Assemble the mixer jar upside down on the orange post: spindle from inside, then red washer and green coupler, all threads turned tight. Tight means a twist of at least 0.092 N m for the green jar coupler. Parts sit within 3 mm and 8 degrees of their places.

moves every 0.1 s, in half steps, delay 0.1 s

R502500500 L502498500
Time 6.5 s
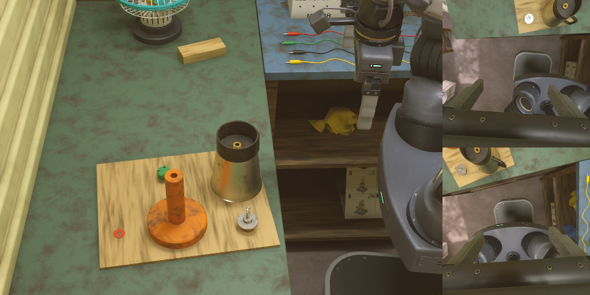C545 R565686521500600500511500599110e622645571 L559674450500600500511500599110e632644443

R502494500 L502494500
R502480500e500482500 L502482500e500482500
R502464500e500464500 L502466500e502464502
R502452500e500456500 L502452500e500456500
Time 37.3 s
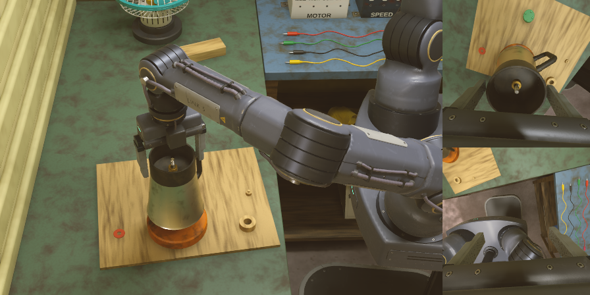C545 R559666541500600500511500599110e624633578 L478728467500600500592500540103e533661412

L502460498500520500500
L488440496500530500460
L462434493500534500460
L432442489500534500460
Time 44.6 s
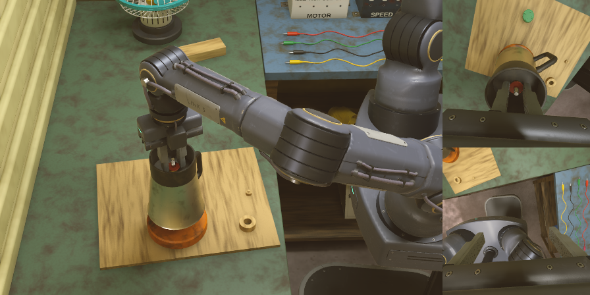C545 R560666541500600500511500599110e624633578 L479729467500600500592500540026e533661412

L502498500
hold
L502484500500494500500
L502462500500480500500e506490504
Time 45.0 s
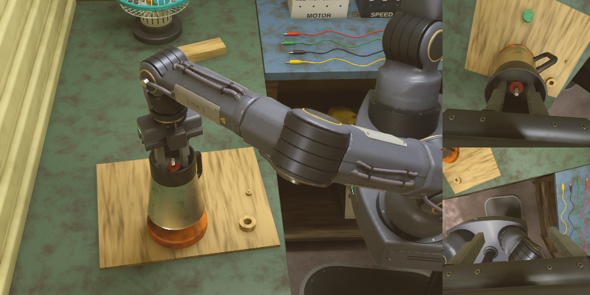C545 R559666541500600500511500599110e624633578 L479729467501600500591499540034e533661412

L500440506500470502512e508482512
L498426516500466500500e506478524
L493436536500466500500e495486542
L487464560500464500500e479500558
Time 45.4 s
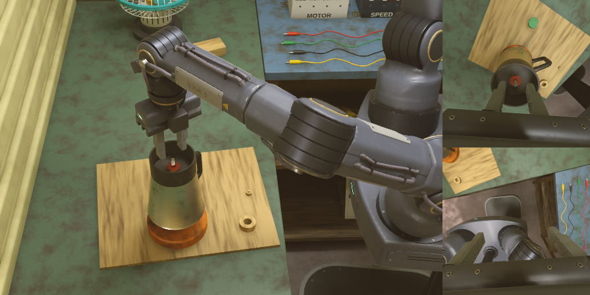C545 R560666541500600500511500599110e624633578 L478715470500600501580500560040e534657417

L483502576500464500500e467514569
L482532582500462500500e463526569
L483556576500462500500
L487570564500462500500
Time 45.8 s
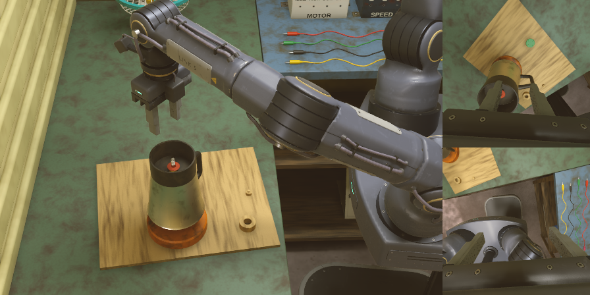C545 R559666541500600500511500599110e624633578 L474718486500600500560499580046e527662431

L489578554500462502500
L491586544500462502500
L493592536500462500500
L494592526500464500500e478546522
